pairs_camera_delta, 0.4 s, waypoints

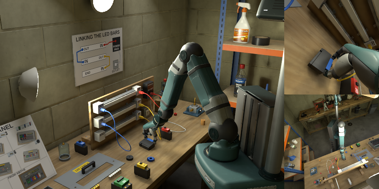R 47 250 1663, 10 90 43, -72 -23 66, 25, tips 15 18 125, 15 73 125, 6 43 67. Base. Camera 822, 0 -94 -33

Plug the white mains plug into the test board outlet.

position x=-10 y=-16 z=-16 rotation rx=+1.9 ry=-4.1 rz=-3.0 grip=-14 thumb thumb_x=+0 thumb_y=+5 thumb_z=-1 index index_x=+0 index_y=-5 index_z=-1 middle middle_x=+0 middle_y=+0 middle_z=+0
